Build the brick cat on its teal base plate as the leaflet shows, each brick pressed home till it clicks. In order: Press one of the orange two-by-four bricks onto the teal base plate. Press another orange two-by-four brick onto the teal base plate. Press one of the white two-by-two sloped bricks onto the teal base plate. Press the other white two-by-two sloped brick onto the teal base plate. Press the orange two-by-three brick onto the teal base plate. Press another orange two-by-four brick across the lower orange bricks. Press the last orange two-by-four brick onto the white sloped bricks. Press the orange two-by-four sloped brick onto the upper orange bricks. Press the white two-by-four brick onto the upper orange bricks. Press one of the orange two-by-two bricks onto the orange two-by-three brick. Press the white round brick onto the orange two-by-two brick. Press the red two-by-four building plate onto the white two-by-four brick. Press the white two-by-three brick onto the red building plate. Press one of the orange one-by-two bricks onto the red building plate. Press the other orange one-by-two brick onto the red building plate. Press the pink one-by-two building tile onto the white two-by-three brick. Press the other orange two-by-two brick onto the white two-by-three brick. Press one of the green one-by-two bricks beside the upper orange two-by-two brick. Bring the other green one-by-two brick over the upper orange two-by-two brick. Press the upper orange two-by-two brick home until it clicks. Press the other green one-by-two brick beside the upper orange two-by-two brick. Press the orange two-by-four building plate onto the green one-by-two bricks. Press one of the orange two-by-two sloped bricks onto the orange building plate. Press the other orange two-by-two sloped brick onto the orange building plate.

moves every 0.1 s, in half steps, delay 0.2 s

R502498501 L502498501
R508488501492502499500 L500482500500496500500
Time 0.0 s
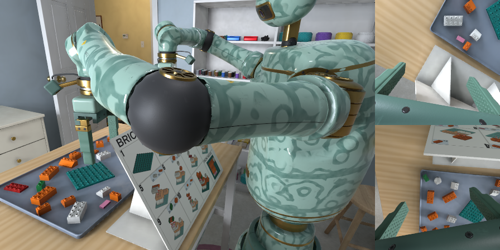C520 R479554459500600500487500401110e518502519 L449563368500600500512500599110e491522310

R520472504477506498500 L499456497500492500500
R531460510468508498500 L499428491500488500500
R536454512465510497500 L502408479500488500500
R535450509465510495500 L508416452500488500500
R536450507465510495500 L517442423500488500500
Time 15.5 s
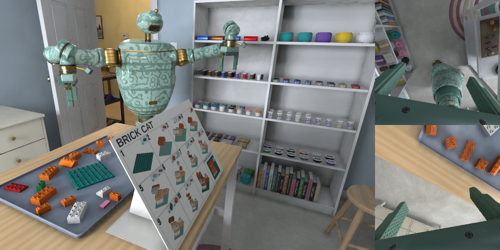C520 R371571497500600500531500405110e328524556 L555542594500600500424500435110e563511659

B479453557
B479451560
B478450562
B478449563
B477449563
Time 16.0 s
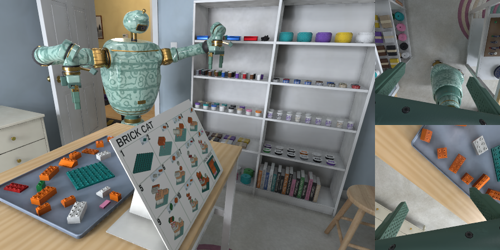C520 R379571487500600500550500414110e325524535 L539541620500600500439500421110e534511685

B477448563
B477448563
B478448563
B478450562
B479451561
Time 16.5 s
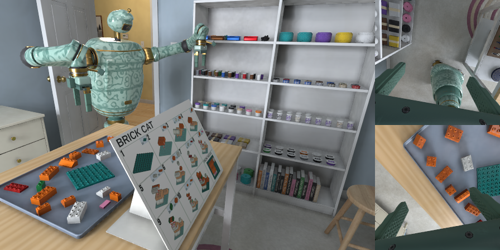C520 R390571478500600500569500428110e327524513 L516541644500600500459500409110e496511706

B479452559
B480454557
B480456554
B481458551
B483461548
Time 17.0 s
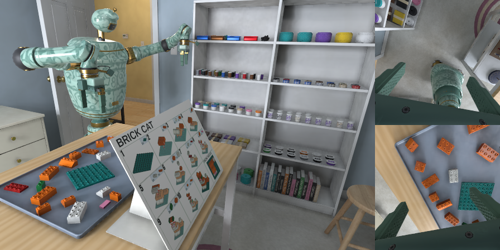C520 R403571472500600500583500444110e334524492 L489541661500600500479500402110e456511718

B484464544
B485468540
B486471536
B488474532
B490478528
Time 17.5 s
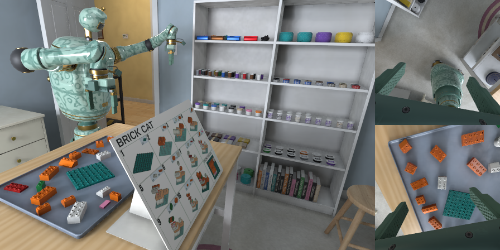C520 R413571470500600500591500458110e342524477 L467541670500600500496500400110e424511721

B492482523
B493486517
B495490512
B497495507
B499497503
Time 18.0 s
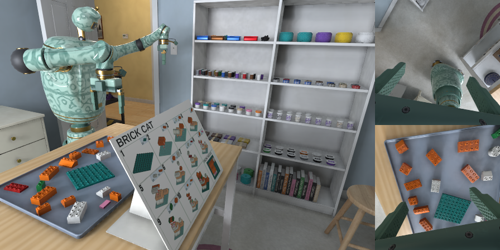C520 R418571469500600500594500466110e347524470 L455542673500600500504500400110e406511720

B498495504
B495489508
B493482513
B491476518
B488470522
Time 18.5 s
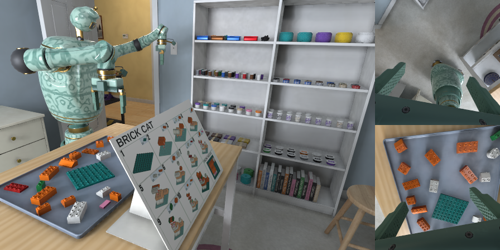C520 R420571468500600500595500469110e348524467 L452542673499600500507500400110e401511719

B486464526
B484459530
B483455532
B482452534
B482451536
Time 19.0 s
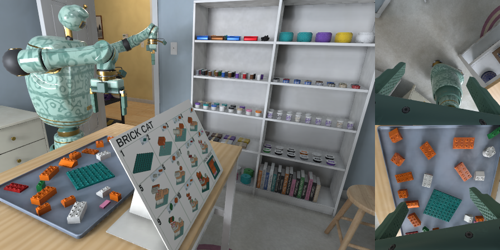C520 R422571461500600500597500478110e351524454 L435542668500600500516500401110e382511709

B481450536
B481450536
B482452535
B483454533
B484457531
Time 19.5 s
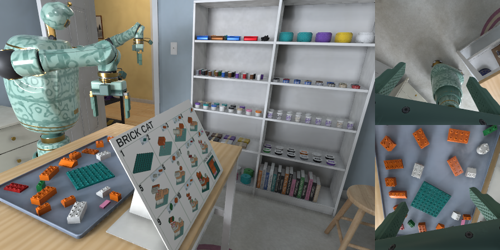C520 R427571450500600500600500491110e358524435 L413541658500600500529500404110e356511692

B485461528
B487467524
B489473520
B492479516
B494485511
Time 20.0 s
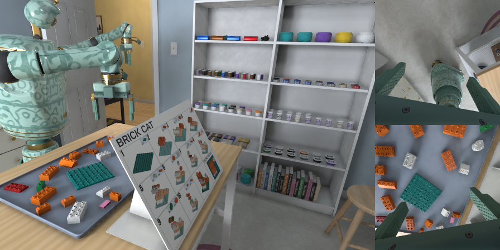C520 R432571443500600500600500501110e365524420 L397541648500600500538500408110e335511675

B497492505
hold
hold
hold
hold
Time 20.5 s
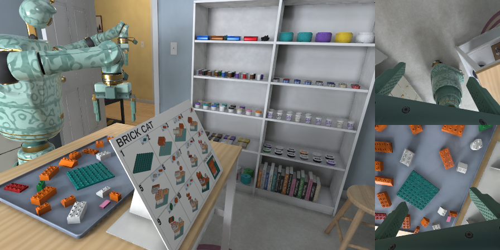C520 R434571441500600500600500503110e368524416 L393541645500600500541500409110e329511670

R499502502500502500470
R507516516500510500500
R516532532500518500500
R526550549500524500500
R530564561501524498500
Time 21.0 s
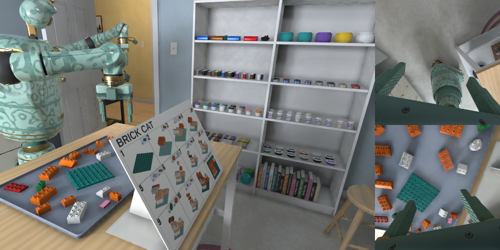C520 R435573443500600500600500498080e369524416 L393541645500600500541500409110e330511670

R532570566501524498500
R534570567501526498500
R535570570503526499500
R533570569503524499500
R533570564501524498500
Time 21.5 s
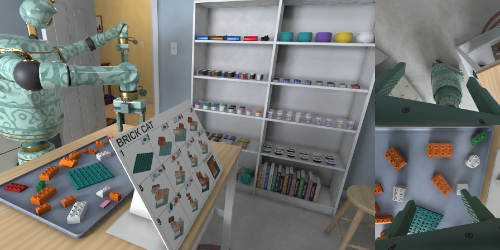C520 R444590459500600499597500476080e379530425 L393541645500600500541500409110e330511670

R530566561501524498500
R524558548501520498500
R517546534501514498500
R508526518501508498500
R502508505
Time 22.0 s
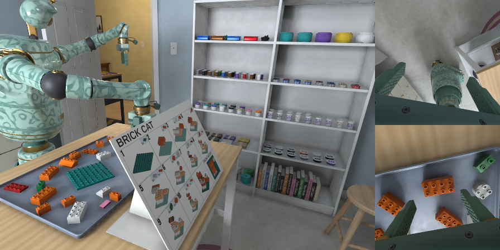C520 R452607474499600500590501457080e390540438 L393542645499600500541500409110e330511670

R500500500
hold
R500502500
R503514497
R503528497
R503530499
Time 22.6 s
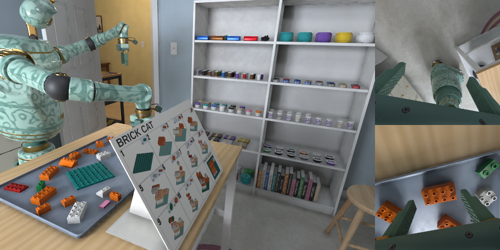C520 R452610475500600500589500455080e391542441 L393542645500600500541500409110e330511670

R501524498
R501512498
R498504499
hold
R498498499500500500460
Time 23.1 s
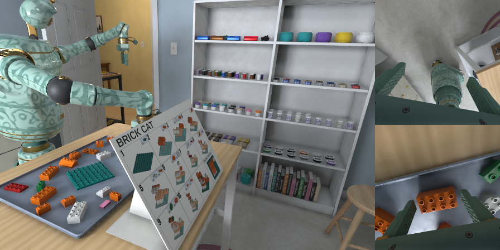C520 R453616475500600500589500455080e391545443 L393542645499600500541500409110e330511670

R500498500500500500460
R500498500500500500460
R500500500500500500490
R498500499500500500490
R498498499500500500490
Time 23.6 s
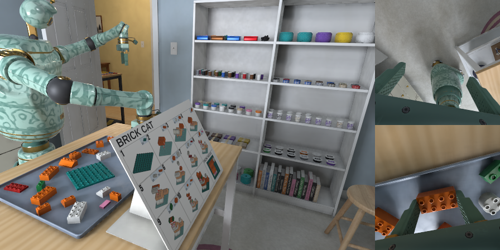C520 R453616475500600500589500455062e391545443 L393542645500600500541500409110e330511670

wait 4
R495474496498502499500
R488448487498506499500
R465444463500512500500
R440460438502516501500
R427480424502518501500
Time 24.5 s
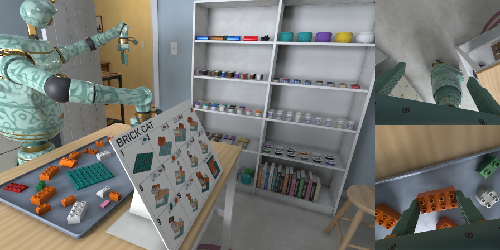C520 R453613474500600500589499454062e390542440 L394542645499600500541500409110e330511670

R422496418499520502500
R421504417499520502500
R421504417499520502500
R419504417499520502500
R421504417500520500500
